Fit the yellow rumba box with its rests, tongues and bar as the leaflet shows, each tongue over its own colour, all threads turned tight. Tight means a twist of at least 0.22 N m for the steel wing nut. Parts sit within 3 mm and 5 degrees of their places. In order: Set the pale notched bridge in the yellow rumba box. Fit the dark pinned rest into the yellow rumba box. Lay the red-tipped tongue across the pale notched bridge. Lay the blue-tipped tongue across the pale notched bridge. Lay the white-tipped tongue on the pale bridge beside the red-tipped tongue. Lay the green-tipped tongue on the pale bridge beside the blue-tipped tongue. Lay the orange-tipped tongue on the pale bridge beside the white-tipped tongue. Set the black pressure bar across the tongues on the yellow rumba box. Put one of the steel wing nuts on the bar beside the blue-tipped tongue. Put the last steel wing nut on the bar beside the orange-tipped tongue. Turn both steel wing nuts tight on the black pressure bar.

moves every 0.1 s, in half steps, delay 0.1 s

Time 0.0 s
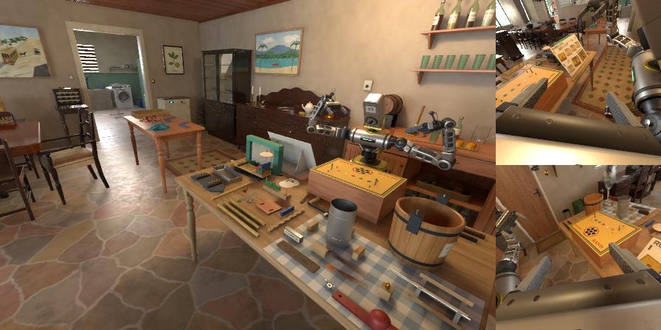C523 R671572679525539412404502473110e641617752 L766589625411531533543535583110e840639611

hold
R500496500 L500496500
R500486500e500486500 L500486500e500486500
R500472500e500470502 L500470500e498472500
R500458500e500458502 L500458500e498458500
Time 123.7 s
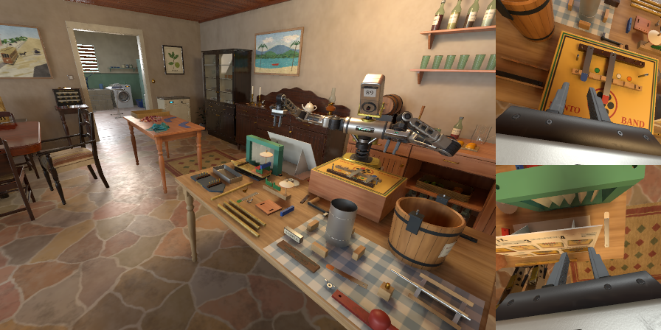C523 R556604706493599491428501570037e615587739 L699605552461584462431500572035e780594553

R444508585509510494500e484474480
R444520581507510495500e479478475
R448540574507508495500e479484475
R458566560507506495500e489490484
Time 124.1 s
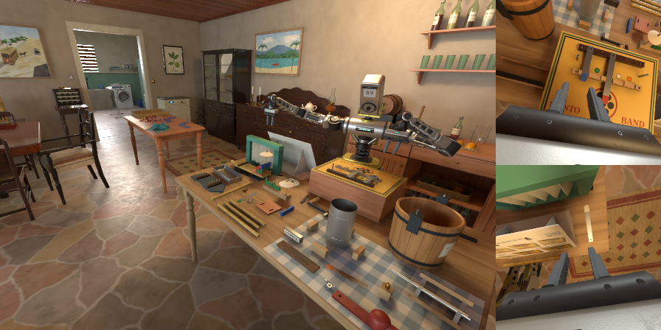C523 R544609724498600497433501575037e611583734 L699604552461584462431500572035e780594553

R468586546506504497500e493498493
R481598528504504499500e505500507
R492606512502502500500e508502513
R498608502e508502511
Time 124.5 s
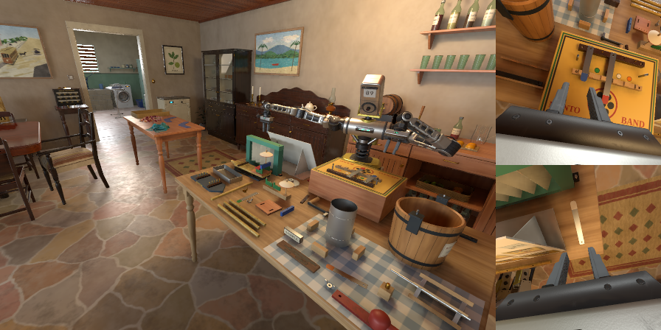C523 R540630730500600500435500576037e611583734 L699604552461584462431500572035e780594553

R498606500
R500602500
R500592500
R500566500
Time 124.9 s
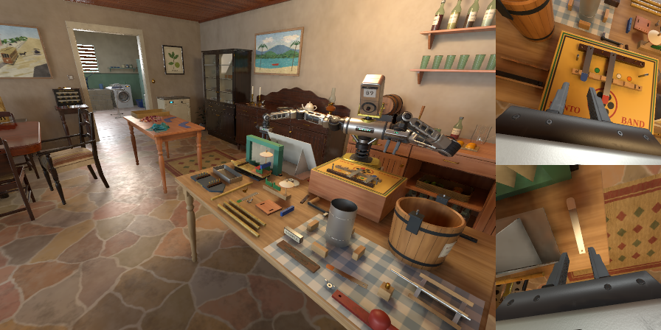C523 R539652731500600500435500576037e611585734 L699605552461584462431500572035e780594553

R500540500
R500518500
hold
hold
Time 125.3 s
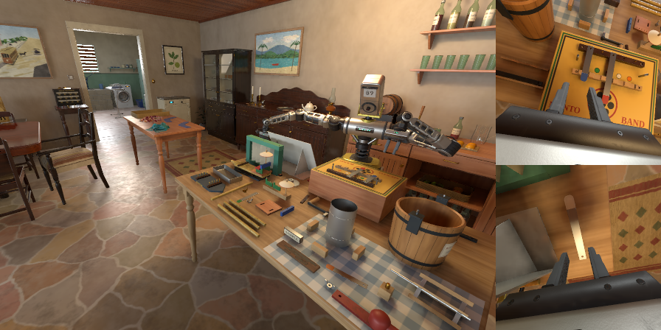C523 R539657731500600500435500576037e610586733 L699605552461584462431500572035e780594553

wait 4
R500510500
R502524500
R502548498500502500500
R502564498
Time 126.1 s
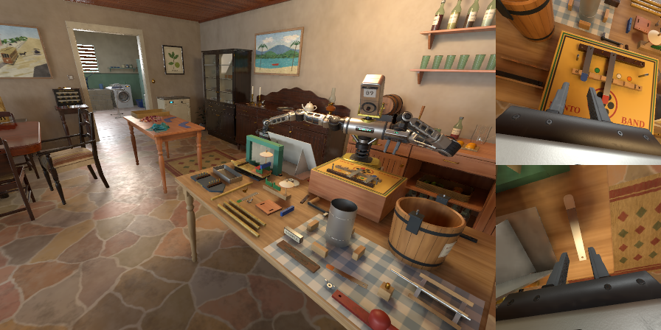C523 R540661730500600500435500576037e609588732 L699605552461584462431500572035e780594553

R502572498
R500570500
R500560500
R500548500
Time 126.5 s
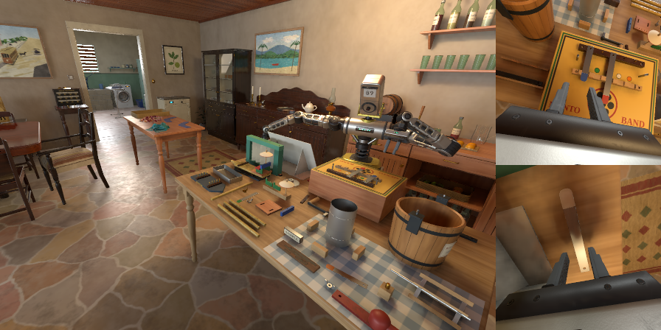C523 R540676730500600500436500577037e606593728 L699605552461584462431500572035e780594553

R500532500
R500520500
hold
R500502500
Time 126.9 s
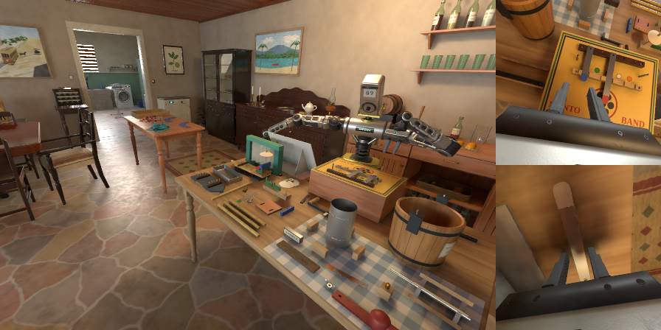C523 R540682730500600500436500577037e605596727 L699605552461584462431500572035e780594553

hold
R500502500500500500463
hold
hold
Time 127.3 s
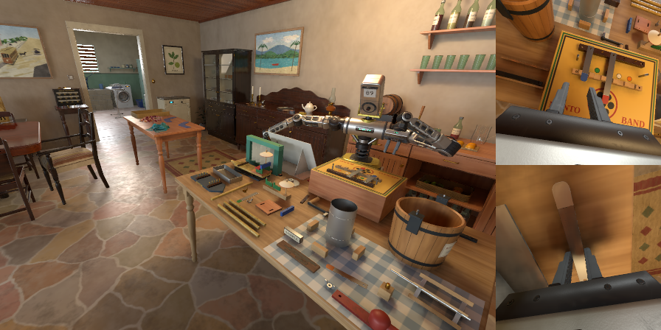C523 R540682730500600500436500577023e605596727 L699605552461584462431500572035e780594553

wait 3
R500488500
R500468500
R500434500
R500408500
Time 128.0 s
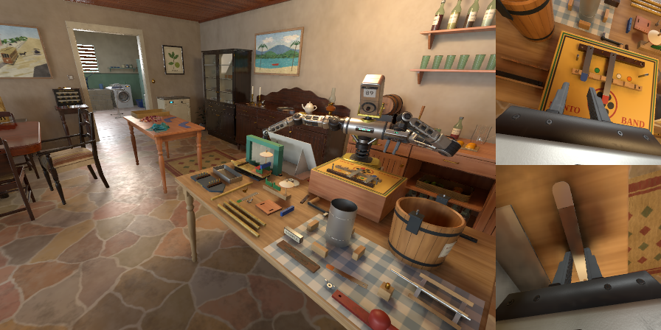C523 R540675730500600500436500577023e607592729 L699605552461584462431500572035e780594553

R500394500
R500392500
R500390500e518478519
R500390500
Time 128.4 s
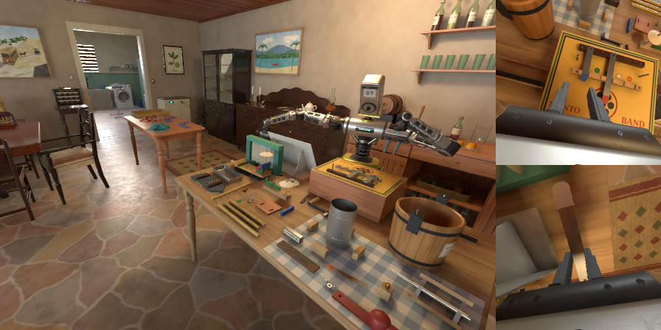C523 R540651730499600500436500577023e611584735 L699605552461584462431500572035e780594553

R502390498
R501392494
R501392486498498502500
R504394477496496503500
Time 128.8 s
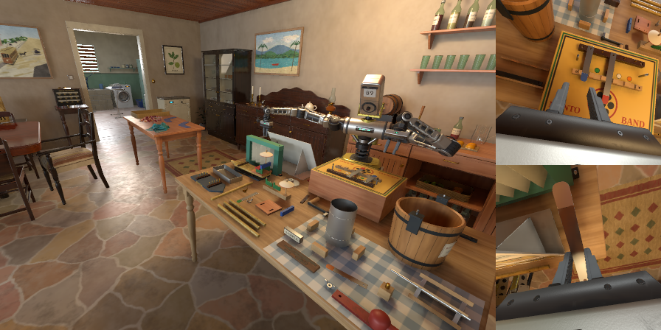C523 R540627729499600499435500576023e612581735 L699605552461584462431500572035e780594553

R506398464495494505500
R508404452491492508500
R511414435490490512500e510462500
R512422423486488513500e521444502
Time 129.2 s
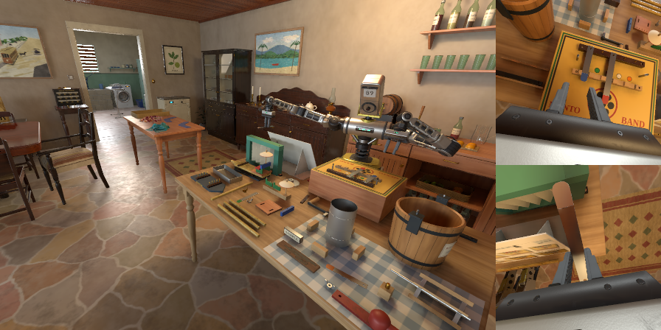C523 R542606719493600494431499573023e612577734 L699605552461584462431500572035e780594553

R516434408484486515500e517460503
R516448398480486516500
R517462393479484516500
R519472391479484516500
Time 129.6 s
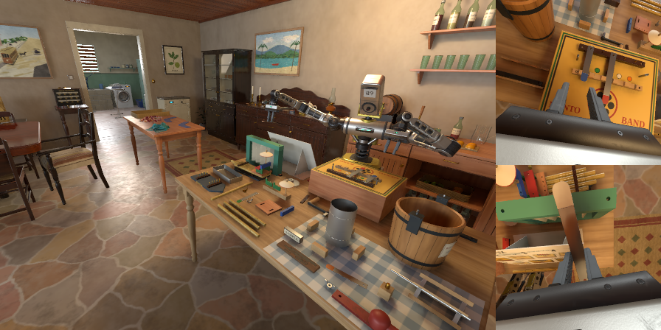C523 R545594698483597481424500565023e615572735 L699605552461584462431500572035e780595553

R520482387479482516500
R520490385477482516500
R522494384476482514500
R522496384476482514500
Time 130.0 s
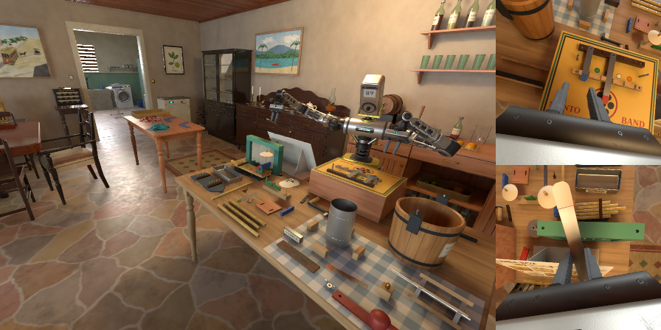C523 R550591673475590463416500554023e613576734 L699604552461584462431500572035e780594553

R522498384476484512500
R524498386476482512500e471542475
R526496394477480510500e475532474
R527496400479480508500e489492482
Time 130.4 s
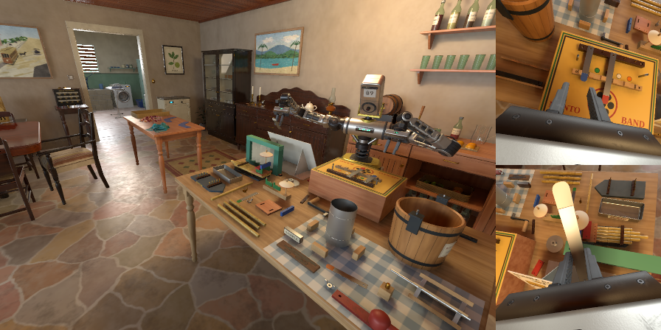C523 R555591649474579445410500543023e607583729 L699604552461584462431500572035e780594553

R534498405485476505500
R544496407489468504500
R550498416494462501500
R552498428498462500500
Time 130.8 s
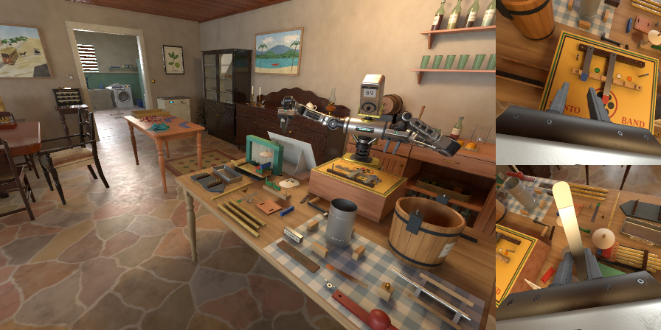C523 R564591629486574434402500521023e607572724 L699605552461584462431500572035e780594553

R552500440502462500500
R552500450504462499500
R549500459508462501500
R549500465511462502500
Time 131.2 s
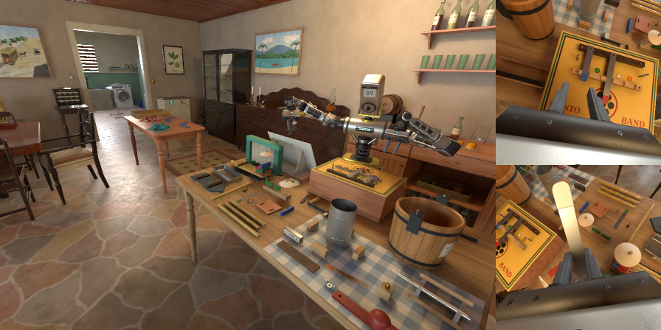C523 R576591617504576436400500493023e606563715 L699605552461584462431500572035e780594553

R549502467511464502500
R549502469511464502500
R548502473511464502500
R546500473511464502500
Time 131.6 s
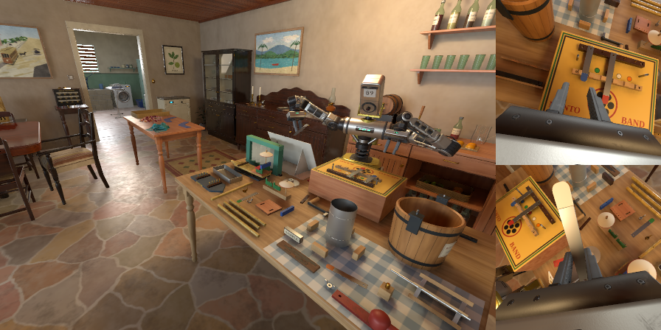C523 R586591611520582446406500466023e605557705 L699605552461584462431500572035e780594553

R546500473509464504500
R546502471509464504500
R533502480507476503500
R515500491502490502500
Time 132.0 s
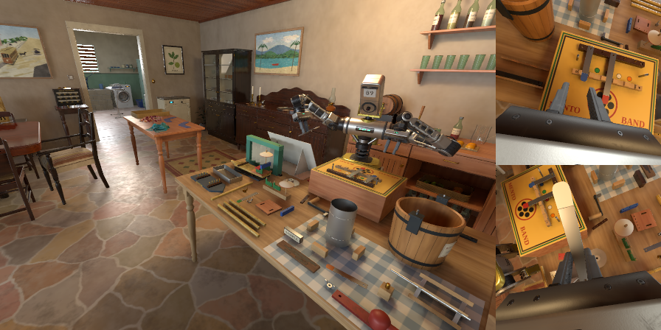C523 R595592605529586457417500444023e606553695 L699605552461584462431500572035e780594553

hold
hold
R518500489505486503500
R537500477507470507500
